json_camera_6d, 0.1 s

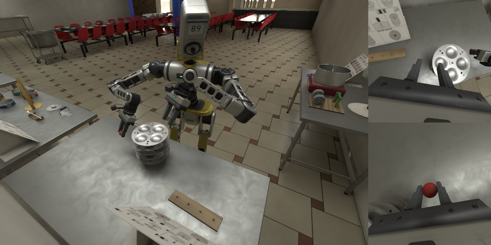R -359 55 970, -40 88 25, -62 -46 63, 34. L -73 -13 743, -46 86 23, -56 -49 67, 40. Base. Camera 740, -1 -80 -60
{"right": {"position": [-0.359, 0.055, 0.970], "rotation": [-0.669, -0.101, -0.736, -0.624, -0.463, 0.630], "gripper": 0.034}, "left": {"position": [-0.073, -0.013, 0.743], "rotation": [-0.688, -0.179, -0.704, -0.560, -0.486, 0.671], "gripper": 0.040}, "base": [0.000, 0.000, 0.000]}

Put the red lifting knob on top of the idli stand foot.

{"right": {"position": [-0.343, 0.037, 0.921], "rotation": [-0.578, -0.043, -0.815, -0.738, -0.398, 0.545], "gripper": 0.000}, "left": {"position": [-0.073, -0.013, 0.743], "rotation": [-0.688, -0.179, -0.704, -0.560, -0.486, 0.671], "gripper": 0.040}, "base": [0.000, 0.000, 0.000]}
